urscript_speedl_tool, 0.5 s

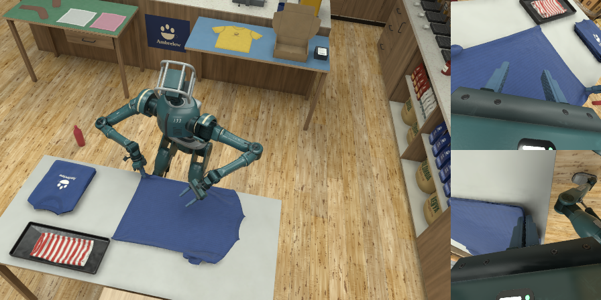R -382 1789 1325, 30 90 -32, 7 32 95, 3. L -104 1624 1048, -74 56 -38, -54 -15 83, 60. Base. Camera 2618, 5 75 66, 100 -7 0

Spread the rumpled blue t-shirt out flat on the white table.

speedl(in_tool([0.096, 0.030, -0.044, 0.05, 0.04, 0.14]), a=5) # right
rq_move(243) # right
speedl(in_tool([0.000, 0.000, 0.000, 0.00, 0.00, 0.00]), a=5) # left
rq_move(116) # left
set_base([-0.025, 0.053, 0.150])
